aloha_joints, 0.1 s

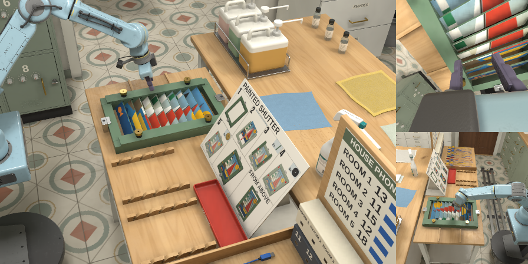R joints -30 44 -42 85 17 57 -21, 676 45 973, 24 -6 -97, -22 -98 0, 50. Torso joints 494. Base. Camera 329 -1312 1968, 28 69 -67, 93 -36 2
[-0.527, 0.770, -0.728, 1.481, 0.304, 0.997, -0.369, 0.69, 0.494, 0.000, 0.000, 0.000]

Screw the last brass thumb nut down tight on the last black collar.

[-0.545, 0.680, -0.747, 1.608, 0.261, 1.037, -0.453, 0.69, 0.495, 0.000, 0.000, 0.000]
